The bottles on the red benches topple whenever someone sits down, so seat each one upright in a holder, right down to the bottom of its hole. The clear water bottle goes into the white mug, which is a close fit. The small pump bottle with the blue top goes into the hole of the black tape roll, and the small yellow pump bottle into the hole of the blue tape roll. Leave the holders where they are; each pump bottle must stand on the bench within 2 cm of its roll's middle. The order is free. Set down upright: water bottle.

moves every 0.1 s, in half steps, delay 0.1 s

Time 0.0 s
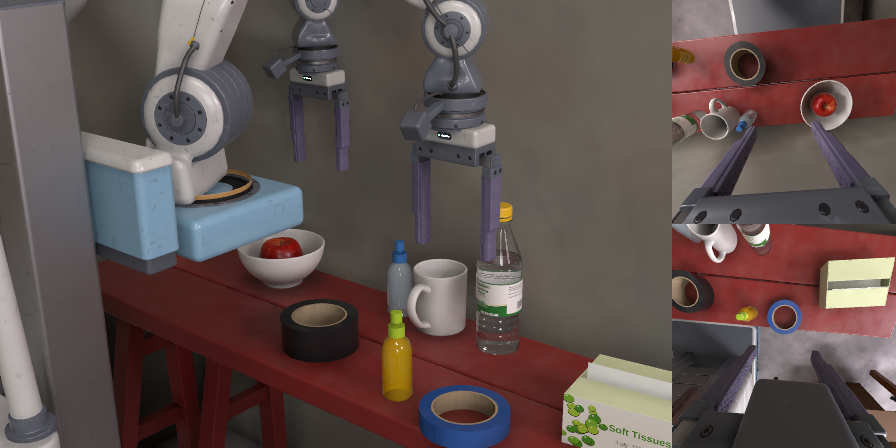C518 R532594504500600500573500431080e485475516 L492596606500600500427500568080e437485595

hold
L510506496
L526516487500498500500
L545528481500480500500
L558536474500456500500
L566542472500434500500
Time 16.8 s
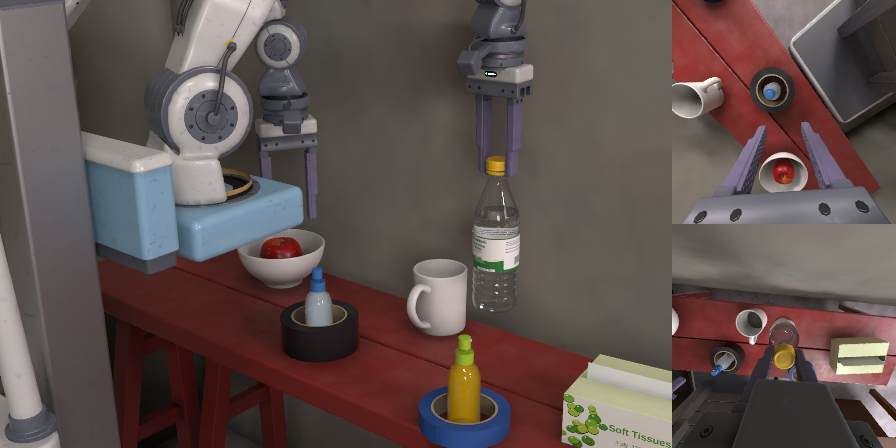C518 R553585562500600500573500432031e496481538 L481607576500600500403500475050e438485581

R426452570
R428480569
R441498557
R456508543
R472510528
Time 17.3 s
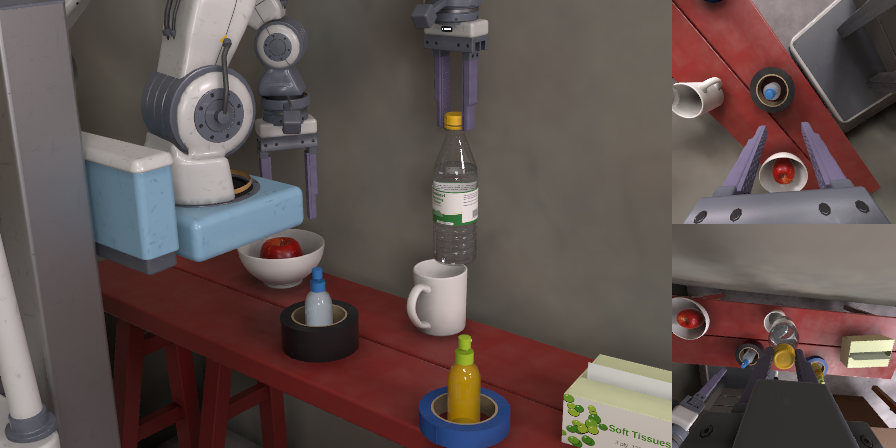C518 R539575576500600499573499432031e486477540 L481607576500600500403500475050e438485581

hold
hold
hold
hold
R499512499
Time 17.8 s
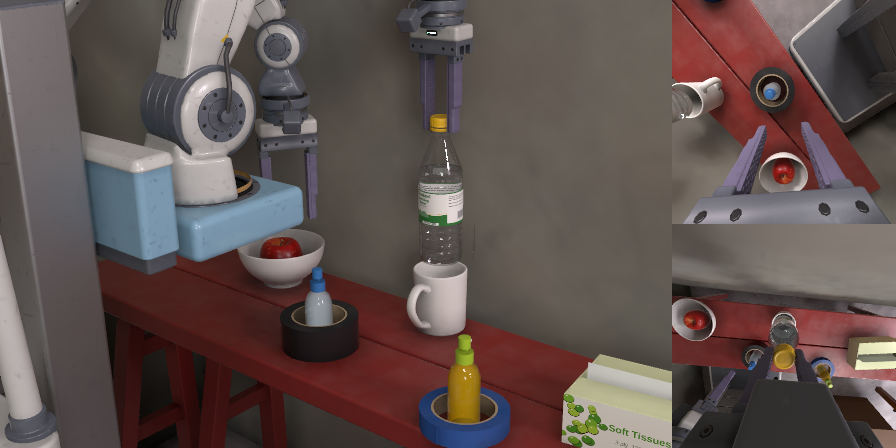C518 R536577579500600500573500432031e485477541 L481607576500600500403500475050e438485581

R499530499
R499546499
R500556500
R500572500
R500586500
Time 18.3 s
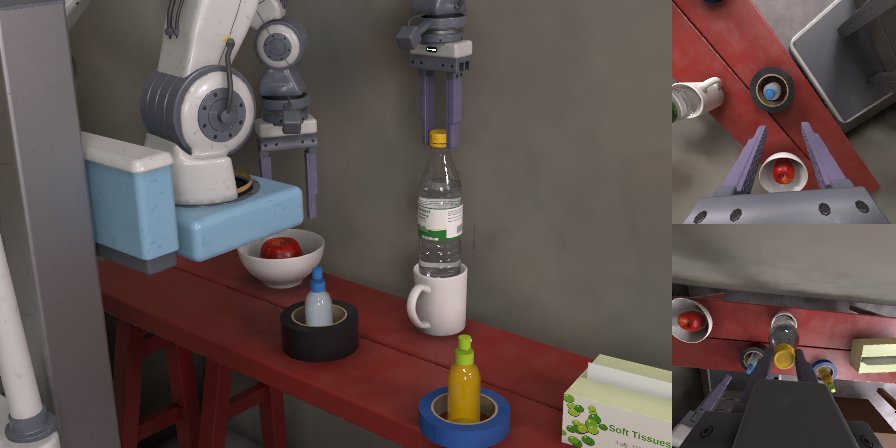C518 R536584579500600500573500432031e487478543 L481607576500600500403500475050e438485581

R500586500
R500576500
R500554500
R499534499
hold
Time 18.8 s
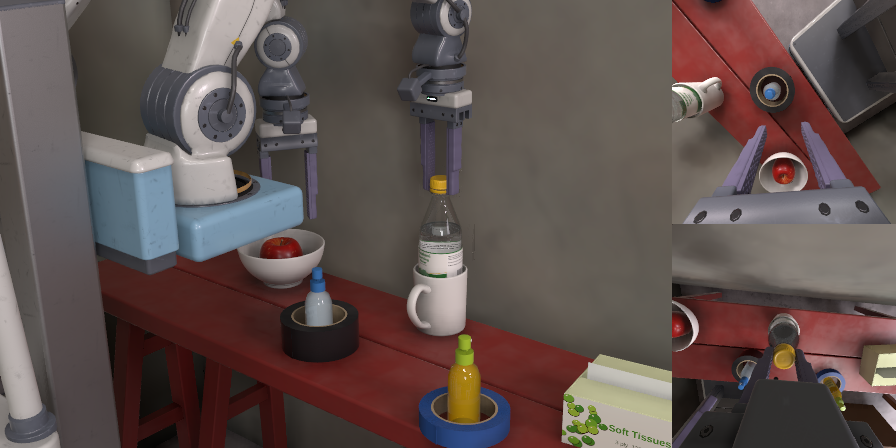C518 R536600579500600500573500432031e495484549 L481607576500600500403500475050e438485581

R500504500
hold
hold
R500500500500500500529
hold
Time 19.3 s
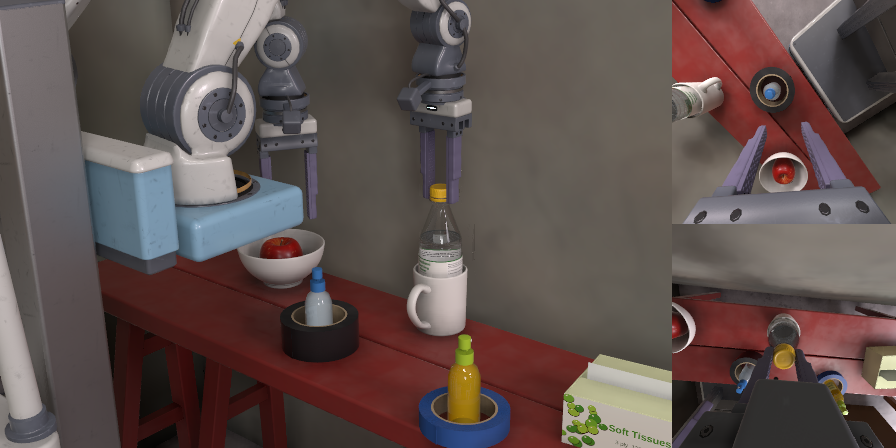C518 R536603579500600500573500432031e496485550 L481607576500600500403500475050e438485581

hold
hold
R500496500
R500474500
R500444500
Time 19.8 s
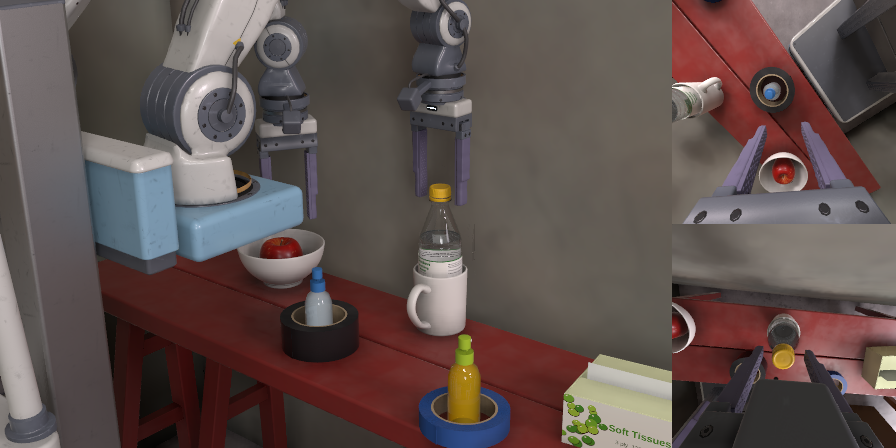C518 R536602579500600500573500432060e496485550 L481607576500600500403500475050e438485581

R500408500
R500386500
R500388500
R499408499
R499442499
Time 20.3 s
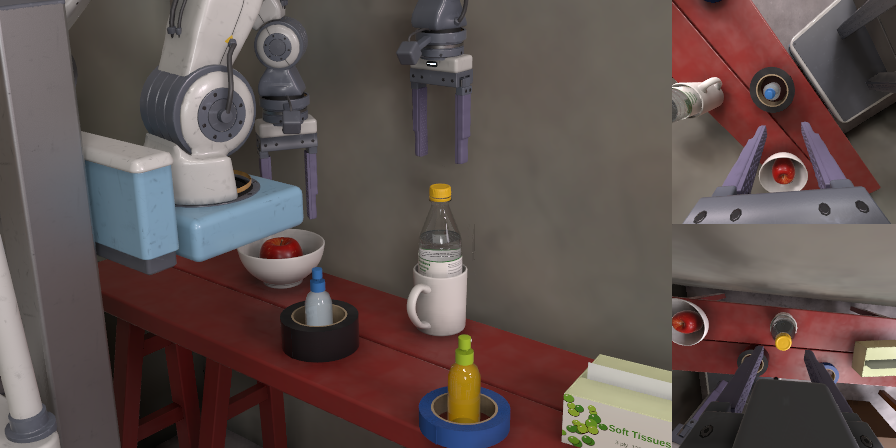C518 R536585579500600500573500432060e488479543 L481607576500600500403500475050e438485581

hold
hold
hold
hold
hold
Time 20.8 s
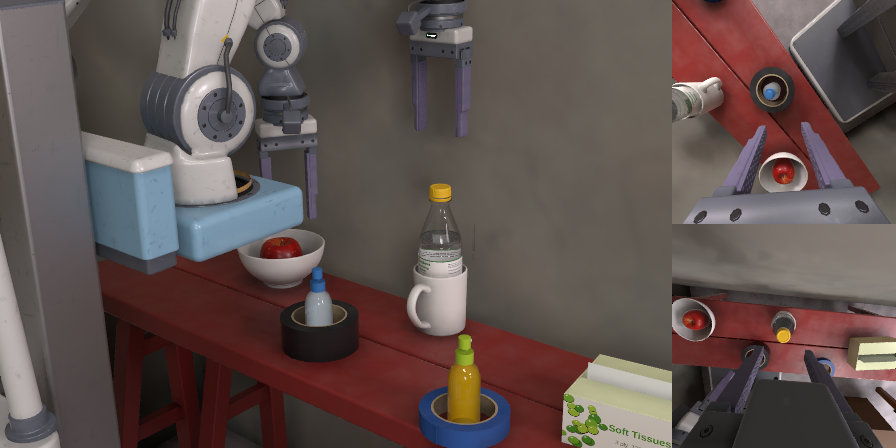C518 R536578579500600500573500432060e485477541 L481607576500600500403500475050e438485581

hold
hold
hold
hold
hold
